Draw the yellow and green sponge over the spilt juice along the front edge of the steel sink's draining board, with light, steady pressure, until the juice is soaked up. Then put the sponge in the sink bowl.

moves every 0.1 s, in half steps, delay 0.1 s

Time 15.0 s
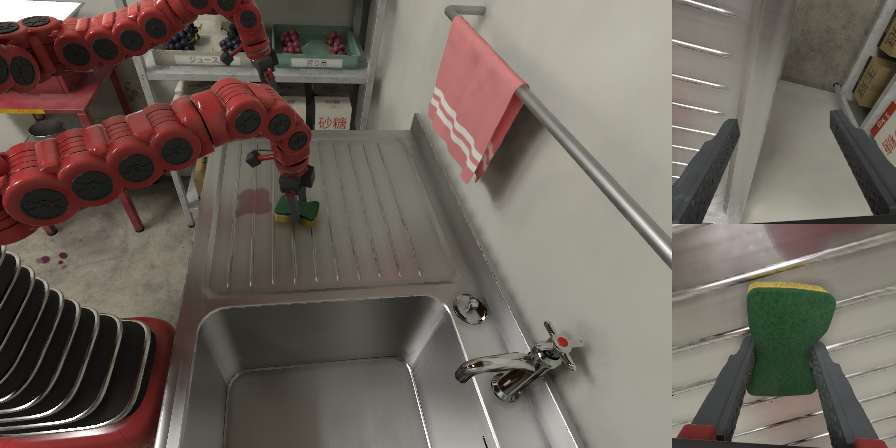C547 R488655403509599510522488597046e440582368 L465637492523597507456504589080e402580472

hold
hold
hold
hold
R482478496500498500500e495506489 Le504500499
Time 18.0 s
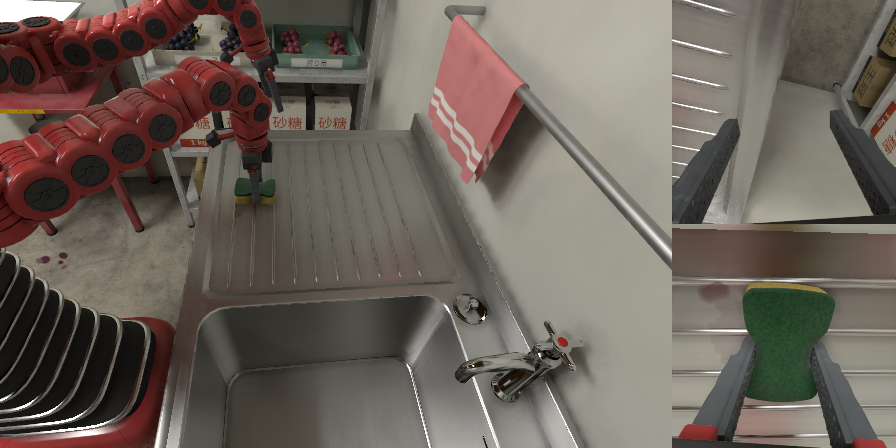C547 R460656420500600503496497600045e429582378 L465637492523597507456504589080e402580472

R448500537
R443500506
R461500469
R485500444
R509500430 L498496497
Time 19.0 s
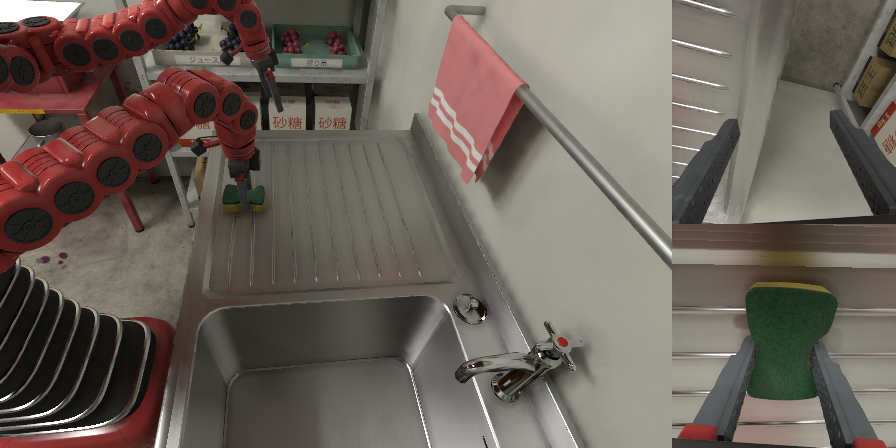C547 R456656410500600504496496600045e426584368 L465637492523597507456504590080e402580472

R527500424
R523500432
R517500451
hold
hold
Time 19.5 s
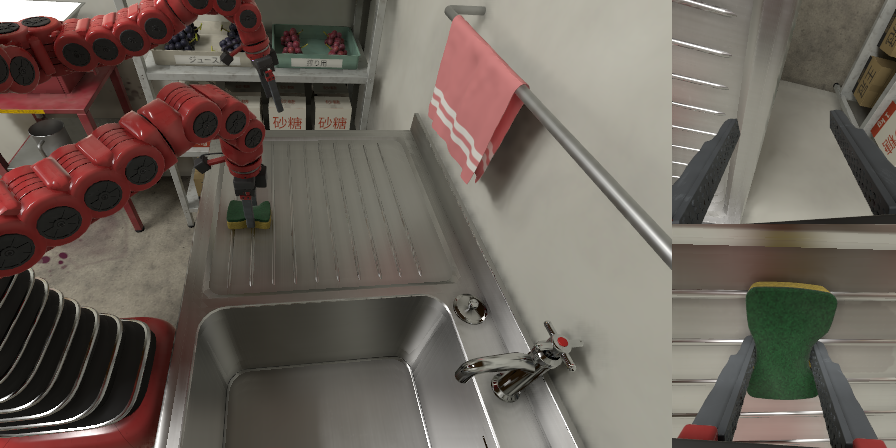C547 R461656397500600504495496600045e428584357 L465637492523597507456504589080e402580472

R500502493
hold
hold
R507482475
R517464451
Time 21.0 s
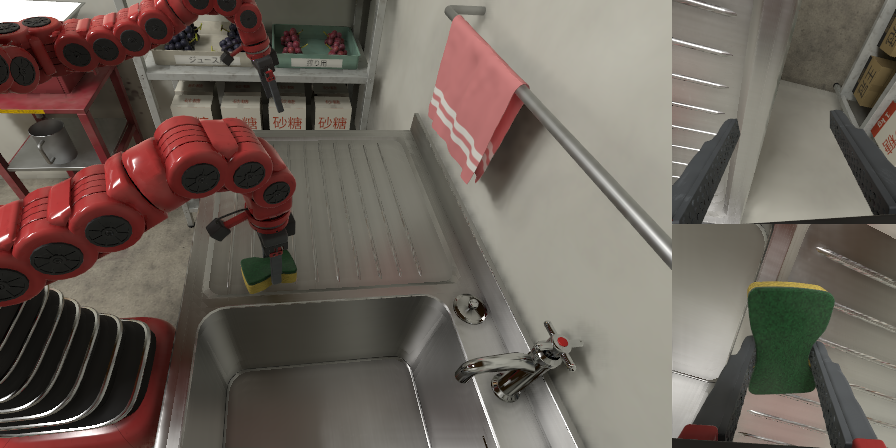C547 R478645351498600504457496590045e435579327 L465637492523597507456504590080e402580472

R517506362499452498500
R511518374500452500500
R503536390500456500500
R497554406500462500500
R495584427499478498500
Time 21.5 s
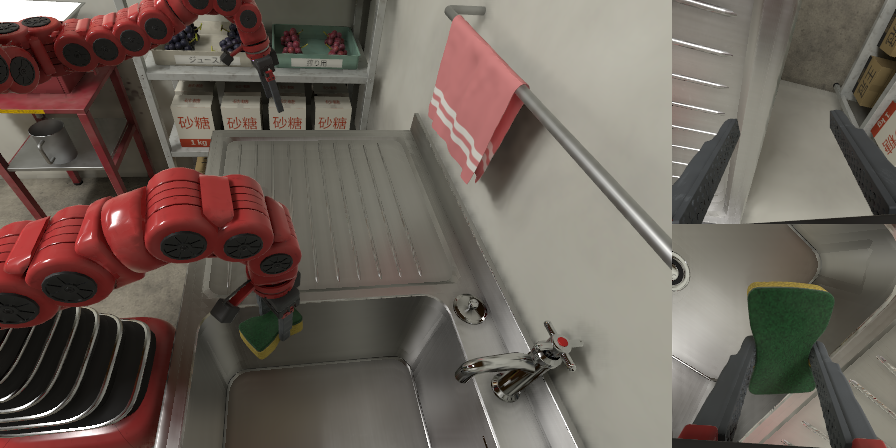C547 R481649325497600503431496572045e436579310 L465637492523597507456504589080e402580472

R489610444499492498500
R486630466
R486638483
R487644495
R487644499
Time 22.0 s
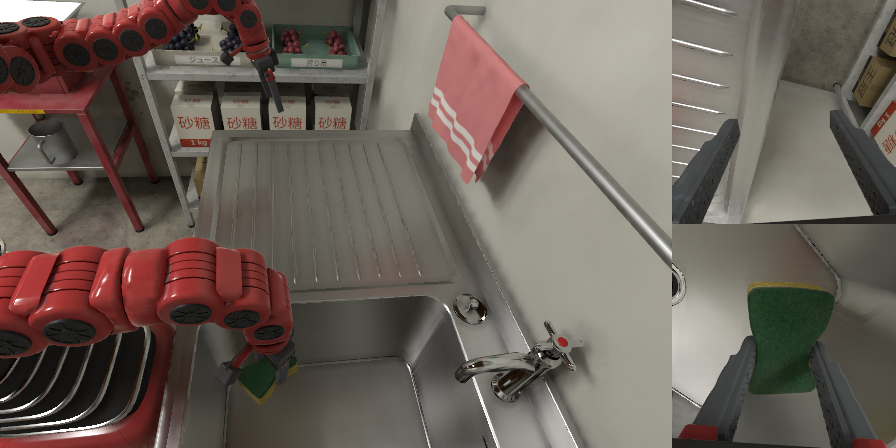C547 R480673316497600503426496567045e435588304 L465637492523597507456504589080e402580472

R486646500 L497498500
R485646503
R485646503
R486644505
R485634503
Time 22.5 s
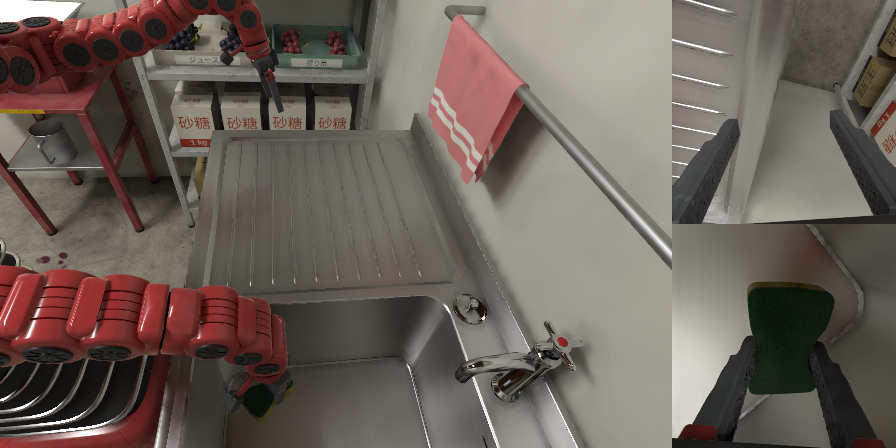C547 R477702316497600503426495567045e437605306 L465637492523597507456504590080e402580472

R487616502
R489592498
R492570499
R493542497
R496520498
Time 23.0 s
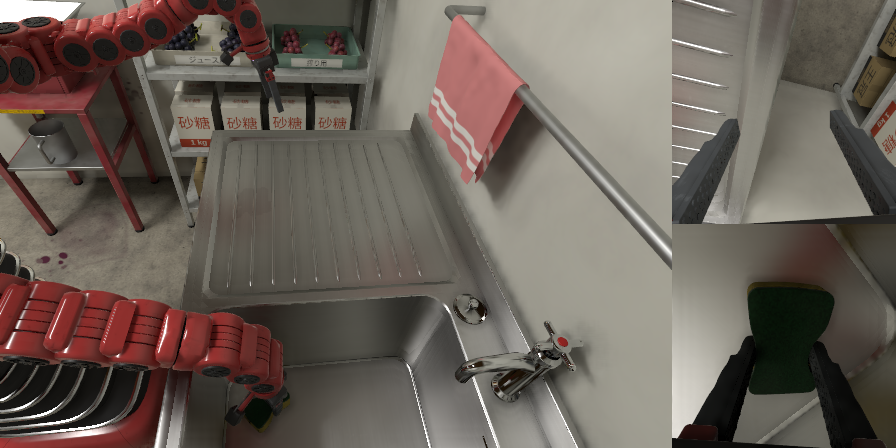C547 R476723317497600503426496567045e436626311 L465637492523597507456504589080e402580472

R496506498
hold
hold
hold
R496500501500500500535
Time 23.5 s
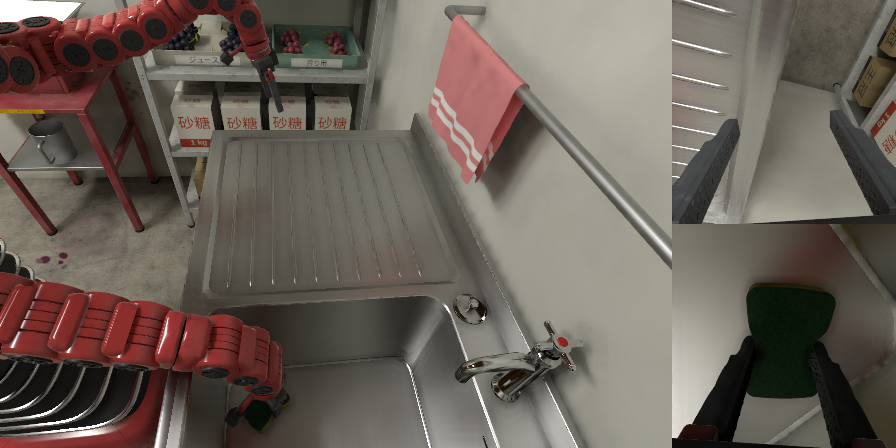C547 R476725316498600503426497567045e435629312 L465637492523597507456504589080e402580472

hold
hold
hold
hold
hold
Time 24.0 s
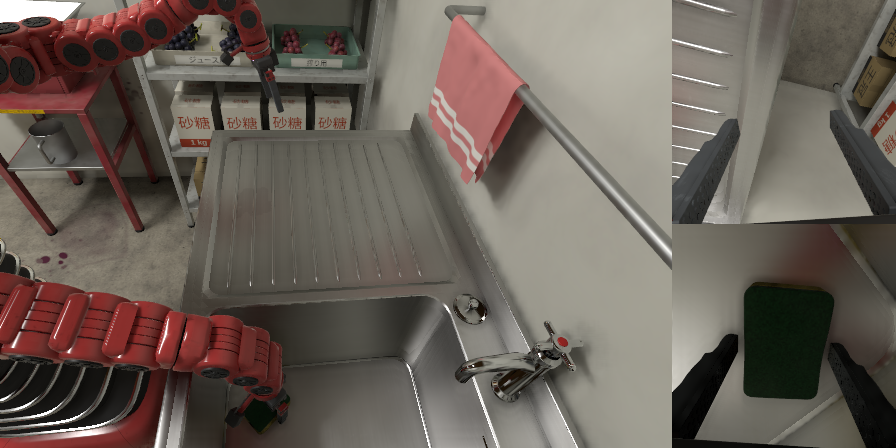C547 R475725316498600503426497567080e435629312 L465637492523597507456504590080e402580472

R498480501
R498454501
R503420500
R509386496
R515366497
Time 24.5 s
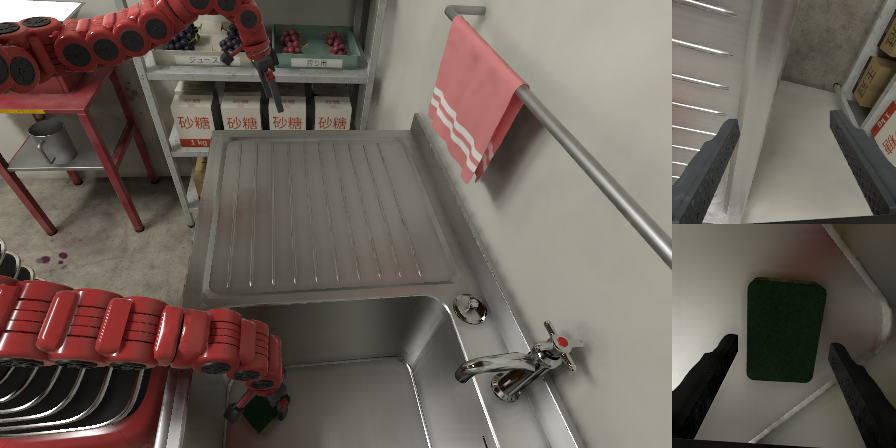C547 R476718317498600502426497567080e436622310 L465637492523597507456504590080e402580472

R523354494
R527352496e503418488
R525354497
R530350498
R529350499
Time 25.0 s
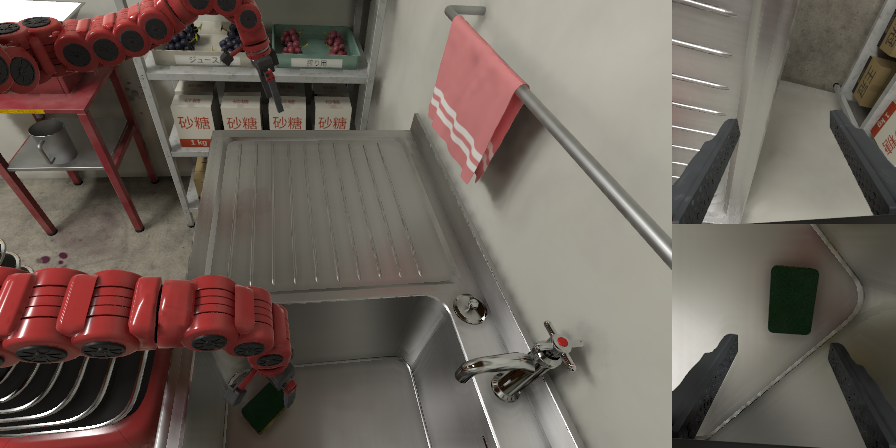C547 R481690316498600502426497567080e436602306 L465637492523597507456504590080e402580472

R529350499
R527354500e524412503 Le504500502
R526364499e526410506 Le506500501
R522386499 Le500494500
R514420502
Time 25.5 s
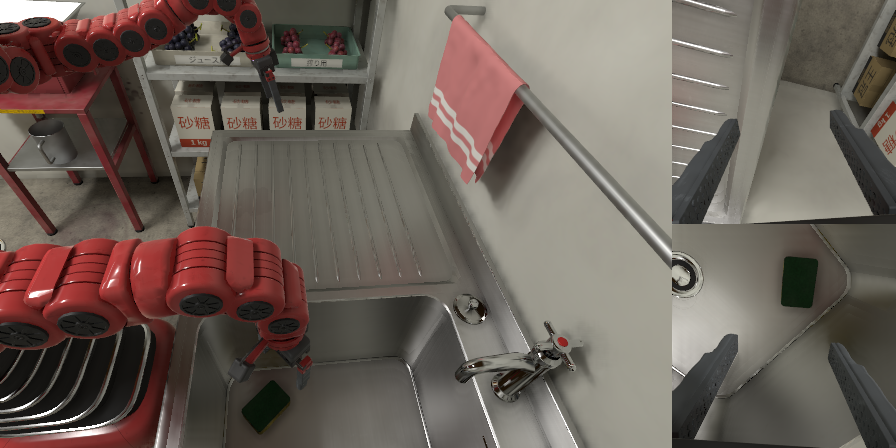C547 R486661315498600502426497568080e439586305 L465637492523597507456504590080e402580472

R507452500
R500478500
hold
hold
hold
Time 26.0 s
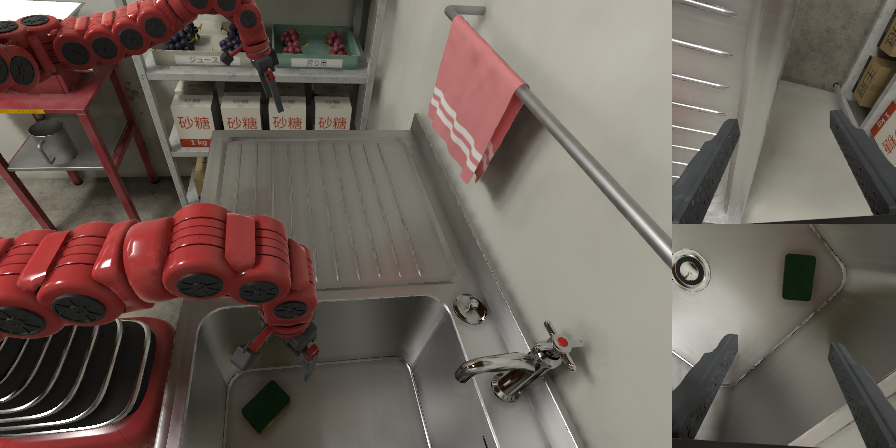C547 R488654315497600502426496567080e440580306 L465637492523597507456504589080e402579472

hold
hold
R498498501
hold
hold
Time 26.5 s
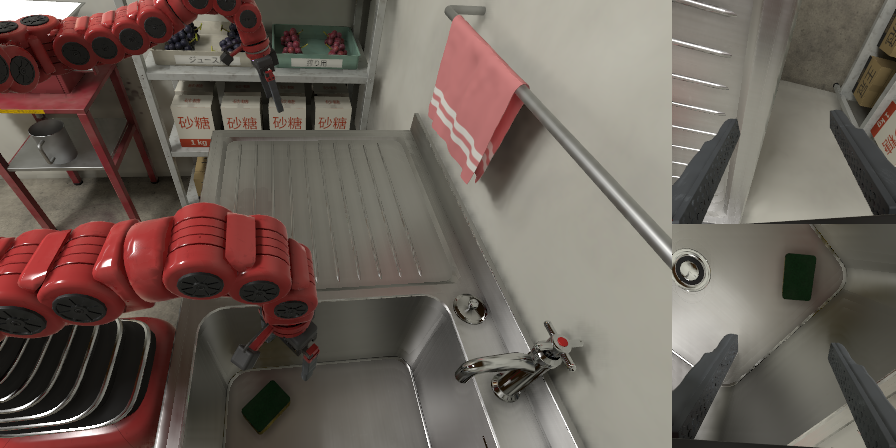C547 R488654316497600502426497567080e440580306 L465637492523597507456504589080e402579472

R498498501
hold
hold
hold
hold
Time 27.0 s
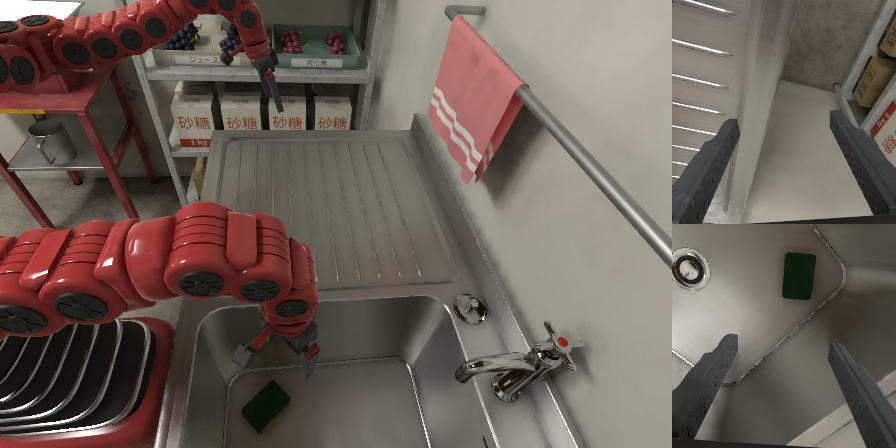C547 R488654316498600502426497567080e441580306 L465637492523597507456504590080e402579472

hold
hold
hold
hold
hold
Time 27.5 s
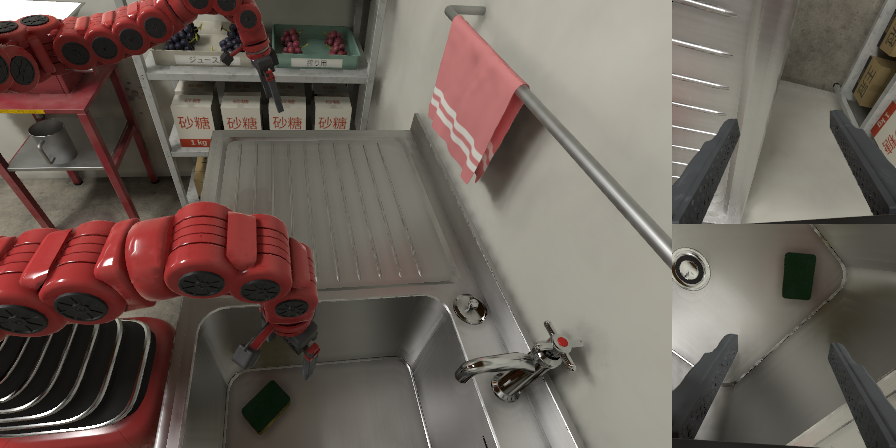C547 R488654316498600502426497567080e441580306 L465637492523597507456504590080e402579472

hold
hold
hold
hold
hold
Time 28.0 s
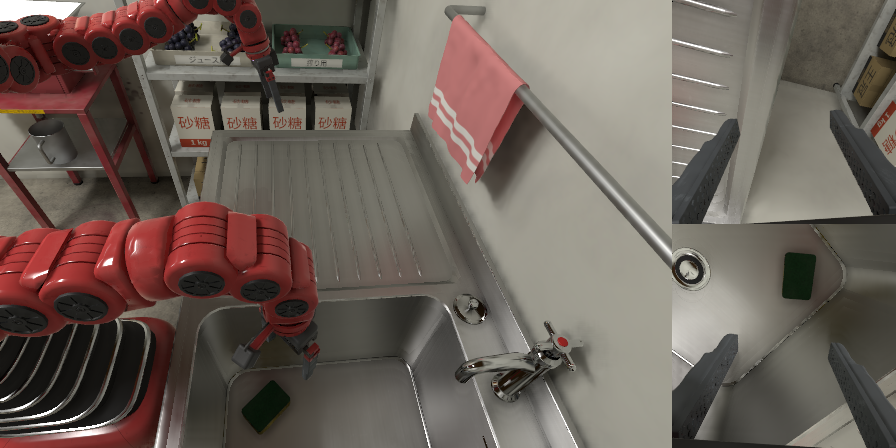C547 R488654316498600502426497567080e441580306 L465637492523597507456504590080e402579472

hold
hold
hold
hold
hold
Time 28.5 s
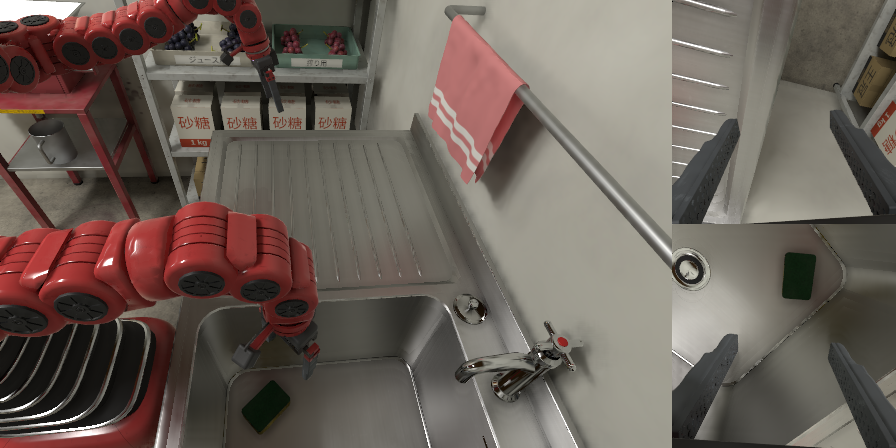C547 R488654316498600502426497567080e441580306 L465637492523597507456504590080e402579472

done
